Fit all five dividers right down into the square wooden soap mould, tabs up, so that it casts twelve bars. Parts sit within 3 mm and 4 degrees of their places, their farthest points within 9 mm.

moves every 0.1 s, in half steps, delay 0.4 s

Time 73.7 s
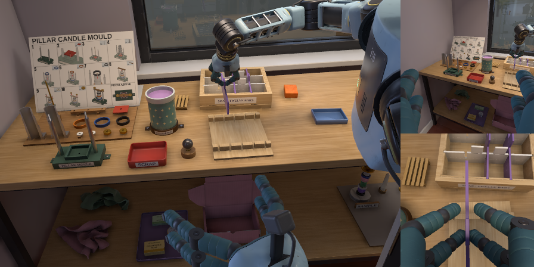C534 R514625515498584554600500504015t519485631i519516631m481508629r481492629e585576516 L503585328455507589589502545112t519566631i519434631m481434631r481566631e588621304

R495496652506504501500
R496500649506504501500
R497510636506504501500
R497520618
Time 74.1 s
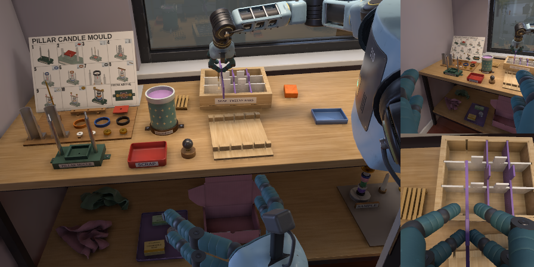C534 R513624539500583555600499501015t519485631i519516631m481508629r481492629e589574518 L503585328454507589589503545112t519566631i519434631m481434631r481566631e588621304

R498530583504502502500
R499534549
R500526522
hold
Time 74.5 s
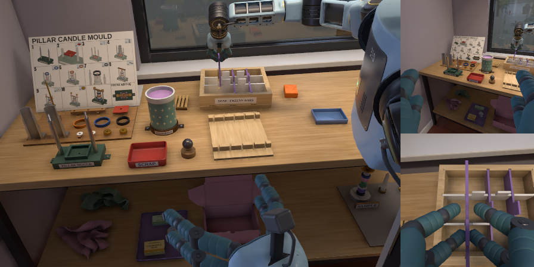C534 R512624563502583556600499498015t519485631i519516631m481508629r481492629e587574517 L503585328454508589589503545112t519566631i519434631m481434631r481566631e588621304

hold
hold
hold
R503502501
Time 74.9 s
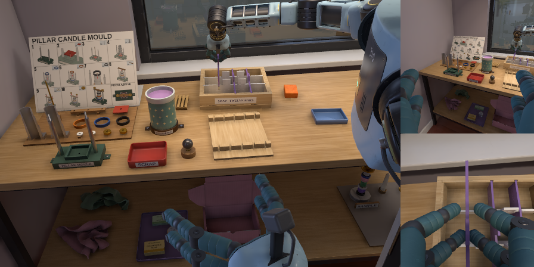C534 R512629572502582557600500497015t519485631i519516631m481508629r481492629e583576516 L503585328454508589589503545112t519566631i519434631m481434631r481566631e588621304

R504508502
R504516502
R503522501
R503524501
R502524499
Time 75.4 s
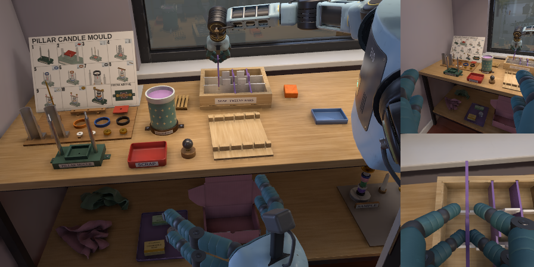C534 R512630572501582558600500497015t519485631i519516631m481508629r481492629e583576516 L503585328454508589589502545112t519566631i519434631m481434631r481566631e588621304

R503520498
R501516497
R502514499
R501512497
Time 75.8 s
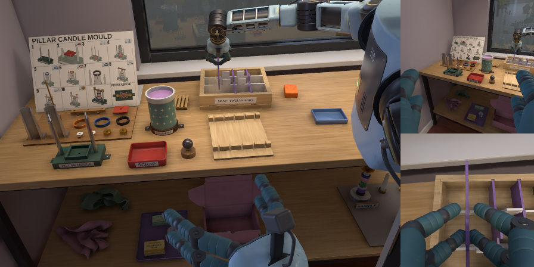C534 R512633572501582558600500497015t519485631i519516631m481508629r481492629e583577515 L503585328454508589589503545112t519566631i519434631m481434631r481566631e588621304

R502512496
R503510493
R503510493
R502510496
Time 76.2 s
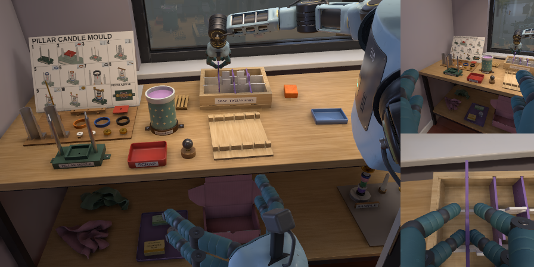C534 R512636572501582558600500497015t519485631i519516631m481508629r481492629e582578515 L503585328454508589589503545112t519566631i519434631m481434631r481566631e588621304

R502510499497500499500
R501508502496500501500
hold
hold
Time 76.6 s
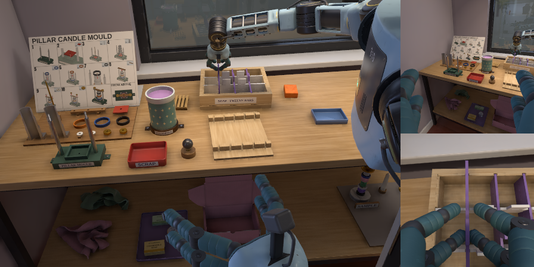C534 R512638572501582558600500497015t519485631i519516631m481508629r481492629e582579515 L503585328454508589589503545112t519566631i519434631m481434631r481566631e588621304

hold
hold
hold
hold
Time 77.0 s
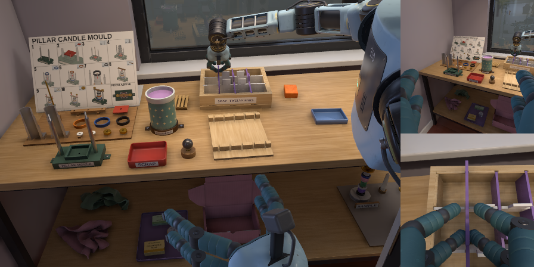C534 R512640572501583556600500497015t519485631i519516631m481508629r481492629e582579515 L503585328454508589589502545112t519566631i519434631m481434631r481566631e588621304

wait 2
R503504501497500499500
R502512503
R502520503496500501500
R501524502
R502526499
R503528498500500500500
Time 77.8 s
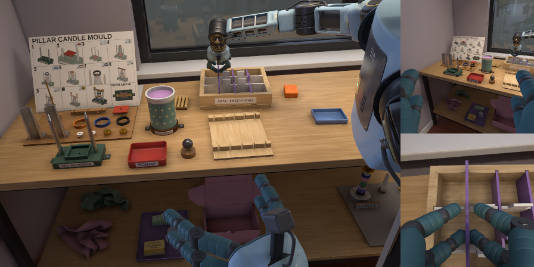C534 R512640572502583555600500497015t519485631i519516631m481508629r481492629e582579514 L503585328454508589589503545112t519566631i519434631m481434631r481566631e588621304

R503526498
R502522499
R501518497
R502512499
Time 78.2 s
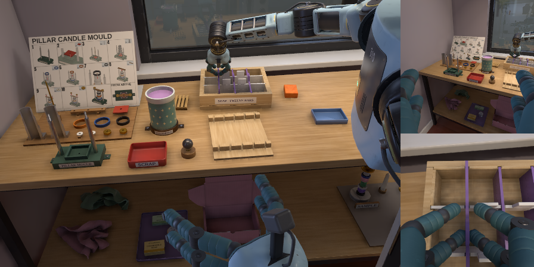C534 R512645572501584554600500497015t519485631i519516631m481508629r481492629e580581514 L503585328454508589589503545112t519566631i519434631m481434631r481566631e588621304

hold
R502502499
hold
hold
